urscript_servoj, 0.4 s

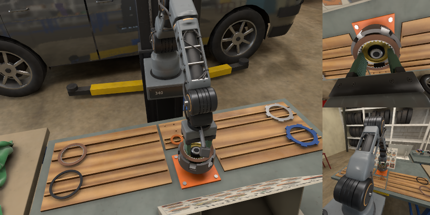R joints -5 38 93 0 48 -1, 556 39 114, 0 0 -100, 9 -100 0, 54. Torso joints 541. Base. Camera 1009 -102 673, -77 5 -64, 11 99 -5
servoj([-0.0802, 0.6693, 1.6318, -0.0047, 0.8383, -0.0115])
rq_move(109)
set_torso([0.541])
set_base([0.000, 0.000, 0.0000])

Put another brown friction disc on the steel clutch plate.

servoj([-0.0797, 0.6786, 1.6337, -0.0037, 0.8264, -0.0125])
rq_move(102)
